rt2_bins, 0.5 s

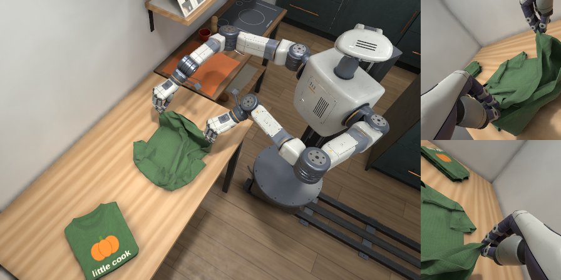R 707 -317 927, 30 6 -95, 94 18 30, 0, tips 17 40 126, 24 54 126, 6 51 127, -13 47 122, -27 48 109. L 585 -103 927, 30 -4 -95, -94 14 -30, 0, tips 15 -37 125, 21 -52 126, 4 -52 126, -12 -47 122, -27 -49 110. Base. Camera 975 471 1917, -32 -46 -83, -87 48 7

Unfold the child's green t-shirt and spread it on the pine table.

0 128 128 129 128 128 128 255 128 128 128 128 128 128 128 128 128 128 128 128 128 128 128 129 128 129 128 128 128 255 128 128 128 128 128 128 128 128 128 128 128 128 128 128 128 128 128 128
